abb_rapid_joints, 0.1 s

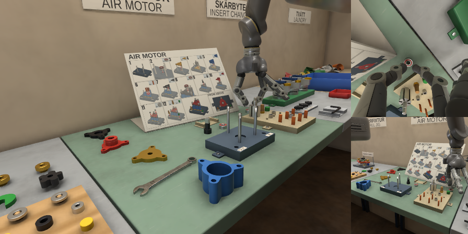R joints 41 56 6 99 -19 29 100, 496 -328 51, 0 0 -100, -71 -70 0, 12, tips 0 -19 176, 30 124 157, 0 17 178, -30 125 157. Torso joints 936. Base. Camera 22 423 250, 76 -59 -28, -62 -78 -7
MoveAbsJ [41.3,56.0,5.6,99.1,-18.9,29.4,100.0], vmax, fine, tool0;
g_MoveTo 12.3;
Set_thumb [0.0,-18.5,175.8];
Set_index [30.3,124.5,156.7];
Set_middle [0.0,17.0,177.9];
Set_ring [-30.3,124.8,156.6];
Set_torso [936.4];
Set_base [0.0,0.0,0.0];

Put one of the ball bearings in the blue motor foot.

MoveAbsJ [41.3,56.2,5.6,99.0,-18.9,29.2,100.1], vmax, fine, tool0;
g_MoveTo 12.6;
Set_thumb [0.0,-19.1,176.0];
Set_index [30.3,124.6,156.6];
Set_middle [0.0,16.9,178.5];
Set_ring [-30.3,124.9,156.5];
